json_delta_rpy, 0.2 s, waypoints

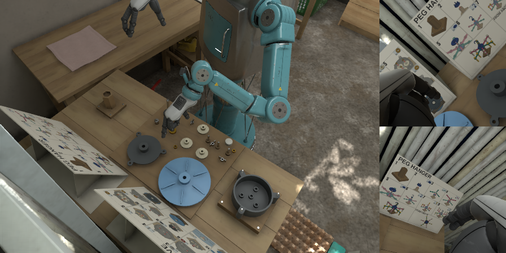R 465 86 455, 0 0 -100, 100 0 0, 96, tips 15 -12 123, 21 106 124, 4 106 125. L 480 304 194, 2 0 -100, -95 -30 -2, 72, tips 15 12 123, 16 -106 124, 6 -44 74. Camera 709 821 973, -28 -51 -81, -88 48 1

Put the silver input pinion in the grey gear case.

{"right": {"position": {"x": -0.1, "y": 0.1, "z": 0.2}, "rotation": {"roll": 0.0, "pitch": 0.0, "yaw": -0.1}}, "left": {"position": {"x": -2.3, "y": -2.3, "z": -11.6}, "rotation": {"roll": -0.4, "pitch": 1.1, "yaw": 1.9}, "thumb": {"thumb_x": 0.0, "thumb_y": -0.3, "thumb_z": 0.1}, "index": {"index_x": 0.2, "index_y": -0.1, "index_z": 0.4}, "middle": {"middle_x": 0.0, "middle_y": 0.0, "middle_z": -0.1}}}
